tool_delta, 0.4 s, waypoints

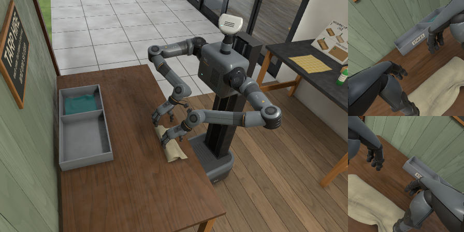R 9 1014 1011, 1 100 -5, -92 -1 -39, 84, tips 16 -4 123, 28 97 125, 6 97 125, -17 96 121. L 60 1016 868, -2 100 6, 97 0 25, 84, tips 17 4 124, 28 -97 125, 6 -97 125, -17 -97 121. Base. Camera 1129, 5 69 72, 100 -7 0

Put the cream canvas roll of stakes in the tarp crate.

R500497558500500498500t500500500i500500500m500500500r500500500 L503505559500500498499t500500500i500500500m500499500r500500500 B500500500
